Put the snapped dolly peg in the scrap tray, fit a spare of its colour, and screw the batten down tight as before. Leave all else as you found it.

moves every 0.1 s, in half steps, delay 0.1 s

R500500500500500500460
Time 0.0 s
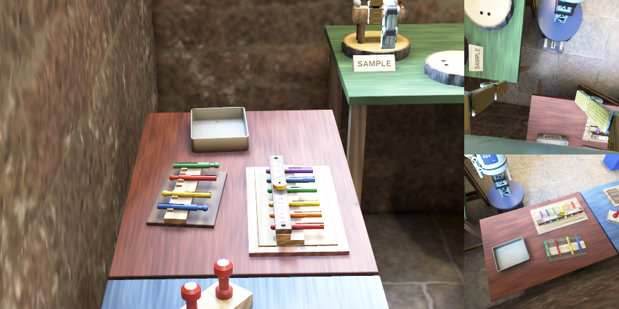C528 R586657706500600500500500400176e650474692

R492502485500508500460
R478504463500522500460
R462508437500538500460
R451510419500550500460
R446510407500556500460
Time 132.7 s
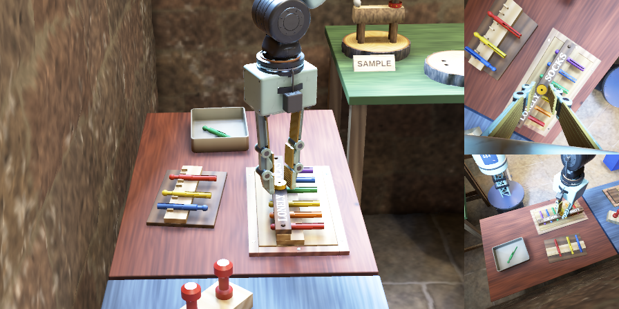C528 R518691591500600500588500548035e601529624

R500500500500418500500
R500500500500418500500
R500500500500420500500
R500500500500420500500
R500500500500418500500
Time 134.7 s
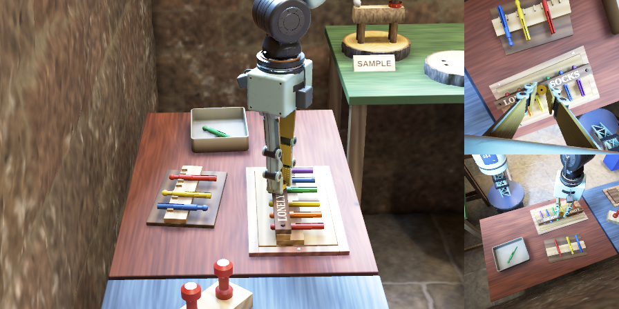C528 R518691591500600500562500579026e601529624

R500500500500568500500
R500500500500568500500
R500500500500568500500
R500500500500564500500
R500500500500548500500
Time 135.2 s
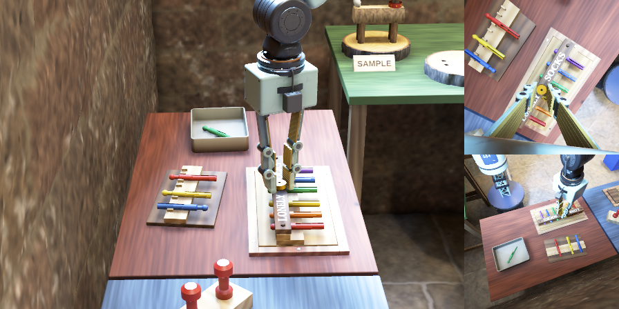C528 R518691591500600500595500533026e601529624

R500500500500532500500
R500500500500524500500
R500500500500524500500
R500500500500524500500
R500500500500526500500
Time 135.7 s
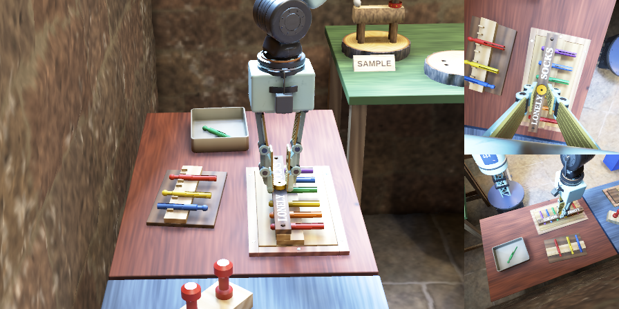C528 R518691591500600500600500501026e601529624

R500500500500540500500
R500500500500558500500
R500500500500568500500
R500500500498568499500
R500498500498568499500
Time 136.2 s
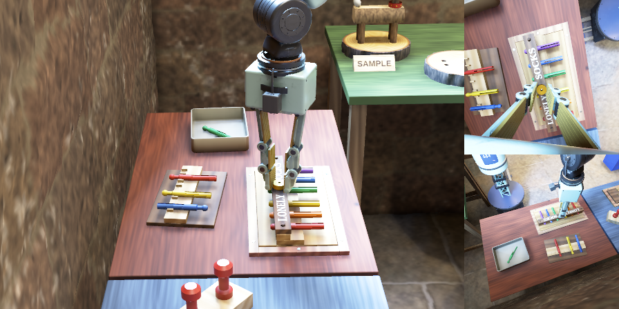C528 R518691591500600500590500457026e601529624

R500498500500568500500
R500498500500568500500
R500498500498568499500
R500498500498568499500
R498498499498568499500
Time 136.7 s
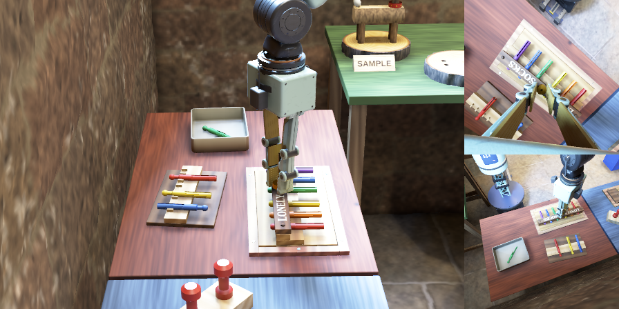C528 R518691591499600500547500412026e601529624

R498498499498568499500
R500498500498568499500
R500498500498568499500
R500498500498568499500
R500498500498568499500
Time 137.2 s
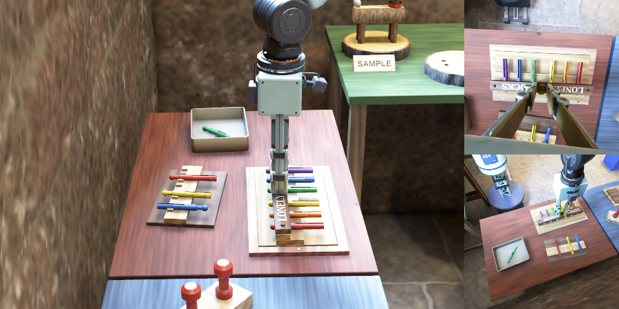C528 R518691591500600500484500401026e601529624

R500498500498568499500
R500498500498568499500
R500498500498568499500
R500498500498568499500
R500498500498568499500
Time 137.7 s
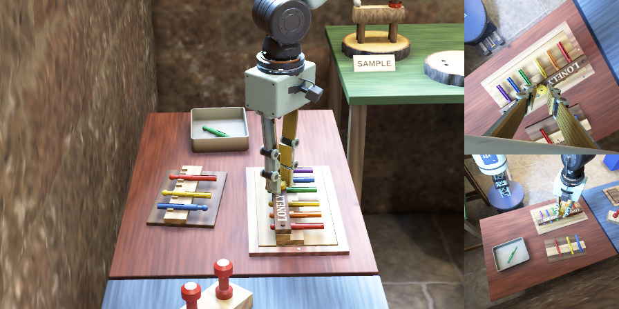C528 R518691591500600500428500430026e601529624

R500498500498568499500
R500498500500568500500
R500498500500570500500
R500498500499570502500
R500498500500568500500
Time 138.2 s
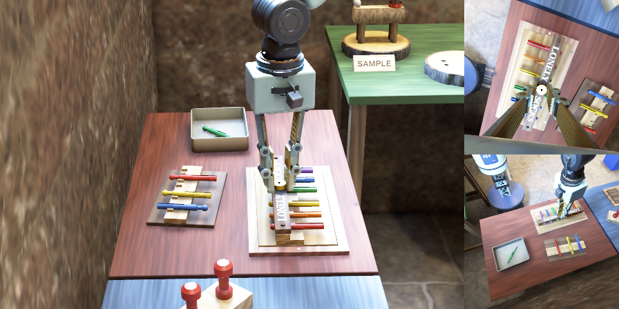C528 R518691591500600500401500488026e601530624

R500498500500568500500
R500498500500568500500
R500498500500568500500
R500498500500568500500
R500498500500568500500
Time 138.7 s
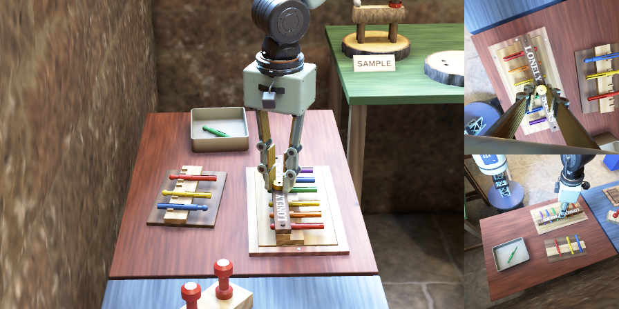C528 R518691591500600500413500550026e601530624

R500498500500568500500
R500498500500564500500
R500498500500540500500
hold
hold
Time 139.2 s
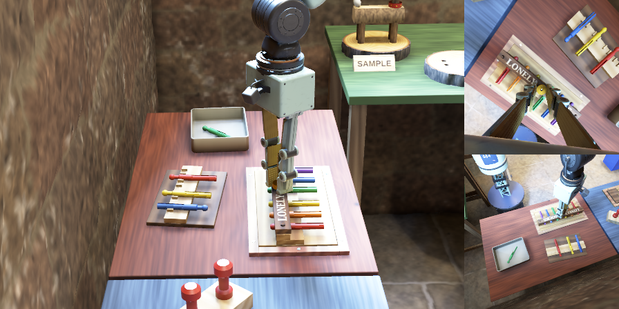C528 R518691591500600500447500585026e601530624

hold
hold
hold
R501496498
hold
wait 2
